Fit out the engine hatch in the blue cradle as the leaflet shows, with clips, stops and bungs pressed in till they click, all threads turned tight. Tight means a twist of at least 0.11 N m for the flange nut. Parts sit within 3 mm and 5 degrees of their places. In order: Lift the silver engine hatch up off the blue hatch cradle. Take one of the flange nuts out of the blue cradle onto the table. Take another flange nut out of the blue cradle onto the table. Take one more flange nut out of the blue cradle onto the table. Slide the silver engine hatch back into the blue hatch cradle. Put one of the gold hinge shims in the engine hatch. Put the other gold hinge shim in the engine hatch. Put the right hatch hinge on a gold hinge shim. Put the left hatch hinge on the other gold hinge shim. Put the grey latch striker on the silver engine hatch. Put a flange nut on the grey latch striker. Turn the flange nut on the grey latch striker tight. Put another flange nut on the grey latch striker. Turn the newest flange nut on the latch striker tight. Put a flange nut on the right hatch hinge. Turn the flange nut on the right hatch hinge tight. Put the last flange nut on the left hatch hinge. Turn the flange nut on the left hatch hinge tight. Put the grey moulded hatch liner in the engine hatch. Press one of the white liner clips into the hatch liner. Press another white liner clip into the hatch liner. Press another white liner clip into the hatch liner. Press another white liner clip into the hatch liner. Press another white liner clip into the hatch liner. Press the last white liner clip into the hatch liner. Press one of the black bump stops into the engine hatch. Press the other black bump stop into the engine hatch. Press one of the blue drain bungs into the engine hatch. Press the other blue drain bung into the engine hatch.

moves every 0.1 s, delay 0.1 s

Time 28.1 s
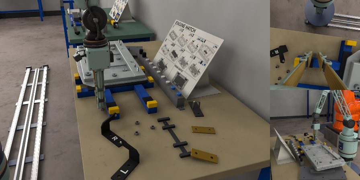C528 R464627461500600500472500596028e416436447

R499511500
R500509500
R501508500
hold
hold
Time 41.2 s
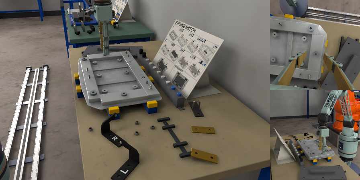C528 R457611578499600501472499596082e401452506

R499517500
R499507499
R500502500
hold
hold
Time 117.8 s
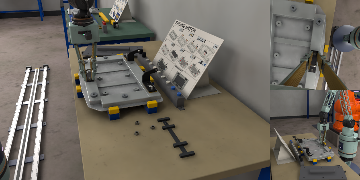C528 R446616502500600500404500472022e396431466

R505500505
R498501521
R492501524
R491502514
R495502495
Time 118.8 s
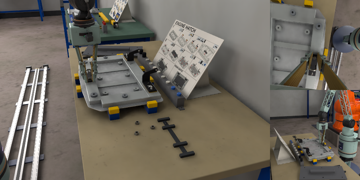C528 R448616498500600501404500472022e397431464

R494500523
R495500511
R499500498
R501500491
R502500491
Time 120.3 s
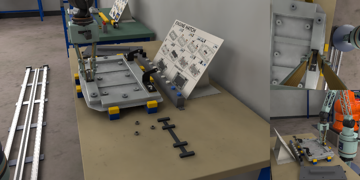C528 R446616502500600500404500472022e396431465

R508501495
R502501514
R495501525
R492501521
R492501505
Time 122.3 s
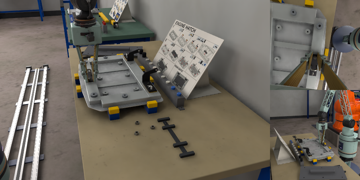C528 R448616500499600500404499472022e398431465

R496501506
R500501493
R501500490
R502500492
hold
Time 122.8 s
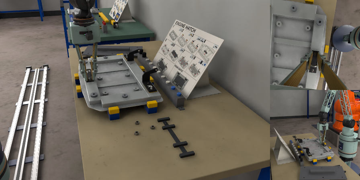C528 R447616502500600500404500472022e397431467

hold
hold
R500500500500487500500
R500499500500474500500
R500499501500467500500
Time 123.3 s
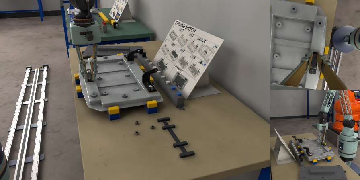C528 R447617502500600500406500466022e397431466

R500499501500469500478
R500500500500481500500
R500500500500493500500
R500500500
hold
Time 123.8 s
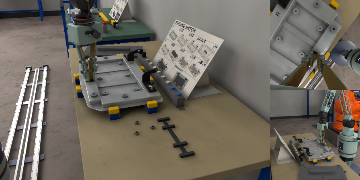C528 R447616502500600500427500431013e397431466

hold
hold
hold
R500500500500513500500
R500500500500527500500
R500500500500534500500
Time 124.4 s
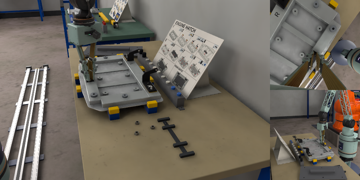C528 R447616502500600500423500436012e397431466

R500500500500534500500
R500500500500534500500
R500500500500532500500
R500500500500521500500
R500500500500509500500
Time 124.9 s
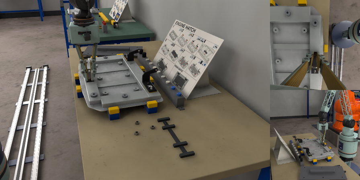C528 R447616502500600500401500490013e397431466

hold
hold
R500500500500500500510
R500500500500500500506
hold
hold
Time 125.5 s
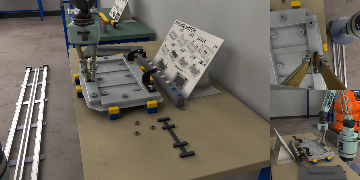C528 R447616502500600500400500497014e397431466

hold
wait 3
R500492500
R501483500500500500508
R503470496
R508464491
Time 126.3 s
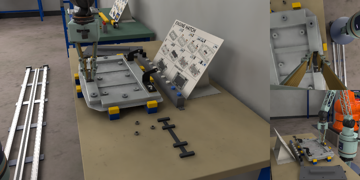C528 R447613502500600500400500497020e394430464

R516466480500498500500
R525476471499497500500
R534491461499497501500
R540501454499496501500
R544512450499495500500
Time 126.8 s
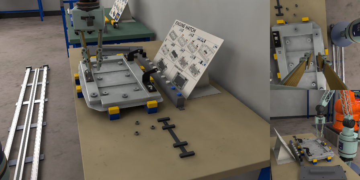C528 R459599488499600501400500494028e392426451

R542517450498495499500
R542520451498495498500
R542520451498494498500
R543521450498493498500
R542522451497493498500
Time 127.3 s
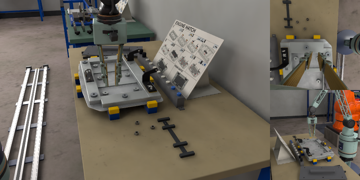C528 R479607466498600502401499485028e408431443

R542523451497493498500
R540523453498493498500
R533526460498494498500
R524528471
R514525484
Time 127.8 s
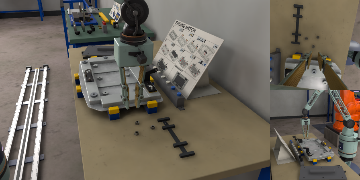C528 R499618442497600502404498473028e427441433

R506519493
R501510498
hold
R500500500
hold
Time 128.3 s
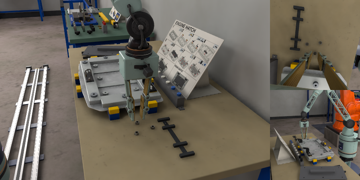C528 R502626438499600500404499472028e434446432

hold
hold
R500502500500496499500
R500503500500492499500
R500505500500486500500
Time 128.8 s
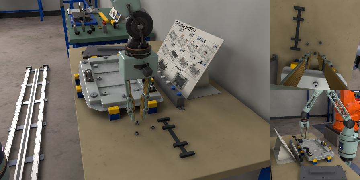C528 R503626438500600500405500470028e434446432

R500506500500480500500
R500507500500477500500
R500506500500477500500
R500506500500482500500
R500506500500488500500
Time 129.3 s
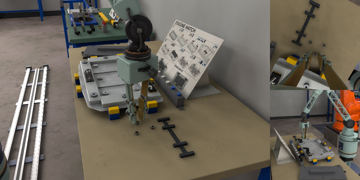C528 R503629438500600500420500440028e436447432

R500506500500494500500
R500507500
hold
R500502500500501500472
hold
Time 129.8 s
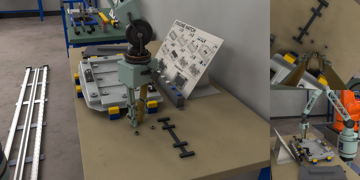C528 R503632438500600500428500431028e438449432

R500500500
hold
hold
hold
hold
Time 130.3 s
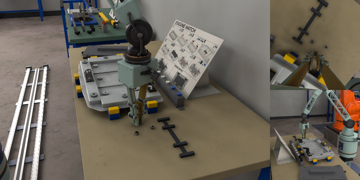C528 R503632438500600500427500432012e438449432

hold
R500493500
R499484501500499500500
R494471508500497500500
R488463517500494500500
R478461530500489500500
R471466539500485501500
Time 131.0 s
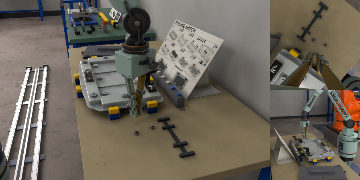C528 R499620443501600500431501427012e425440435

R467473547500482501500
R464478549501480502500
R463481551501479502500
R463482551501479503500
R463483552502478503500
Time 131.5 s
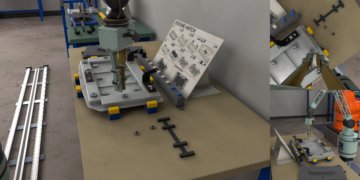C528 R481607467502600498460499409012e406431447

R463483551502478503500
R462483551502478502500
R463482551502478502500
R463483552502477502500
R463486552502477503500
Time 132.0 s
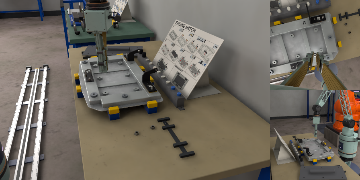C528 R462597493502600498498498400012e389426455

R462492553502477503500
R463500551502478503500
R468512545502481502500
R475525536502485502500
R484535523503491502500
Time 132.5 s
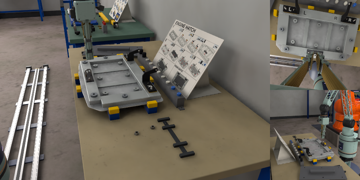C528 R445596516502600498532497405012e383426464

R492538511503495502500
R498531503
R500520500
R500509499
hold
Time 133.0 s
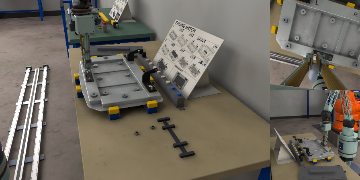C528 R441612522500600500541500409012e391432475

hold
hold
hold
R500502500
R500503500
R500505500
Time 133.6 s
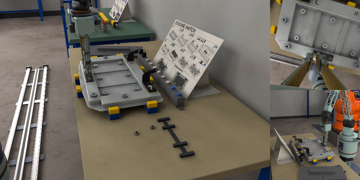C528 R441612522500600500541500409012e391432475

R500505500
R500505500
R500503500
R500503500
R500503500500503500500
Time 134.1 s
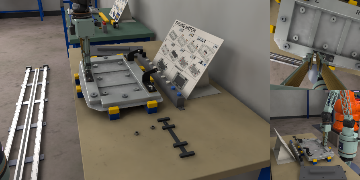C528 R441614522500600500541500409012e392433476

R500502500500516500500
R500501500500530500500
R500501501500538500500
R500501501500539500500
R500501501500539500500
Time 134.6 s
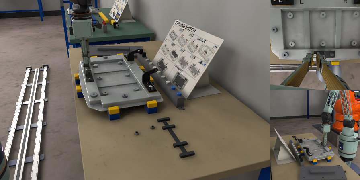C528 R441615522500600500506500400012e393433476

R500501500500540500500
R500501501500540500500
R500501501500539500500
R500501501500539500500
R500501501500539500500
